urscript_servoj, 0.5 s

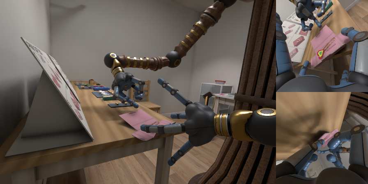R joints 48 32 -58 70 69 -104 -107, 607 -214 56, -31 62 -72, -32 64 70, 15, tips 0 0 179, 35 0 132, 0 35 132, -34 0 132. L joints 75 34 -125 88 133 -21 -20, 570 -42 38, 40 -88 -26, -91 -41 0, 167, tips 0 93 179, 146 0 158, 0 -93 179, -146 0 158. Torso joints 497. Camera 841 352 211, -39 -91 -15, -92 38 7
servoj([0.8322, 0.5608, -1.0096, 1.2251, 1.1966, -1.8097, -1.8652]) # right
rq_move(236) # right
set_thumb([0.000, 0.000, 0.179]) # right
set_index([0.035, 0.000, 0.132]) # right
set_middle([0.000, 0.035, 0.132]) # right
set_ring([-0.034, 0.000, 0.132]) # right
servoj([1.3005, 0.5978, -2.1849, 1.5369, 2.3128, -0.3602, -0.3453]) # left
rq_move(37) # left
set_thumb([0.000, 0.093, 0.179]) # left
set_index([0.146, 0.000, 0.158]) # left
set_middle([0.000, -0.093, 0.179]) # left
set_ring([-0.146, 0.000, 0.158]) # left
set_torso([0.497])

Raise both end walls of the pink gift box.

servoj([0.8488, 0.4530, -1.0358, 1.3634, 1.1571, -1.8163, -1.7731]) # right
rq_move(235) # right
set_thumb([0.000, -0.001, 0.179]) # right
servoj([1.3181, 0.4358, -2.1104, 1.4087, 2.3194, -0.4376, -0.4771]) # left
rq_move(48) # left
set_thumb([0.000, 0.090, 0.179]) # left
set_index([0.146, 0.000, 0.157]) # left
set_middle([0.000, -0.087, 0.179]) # left
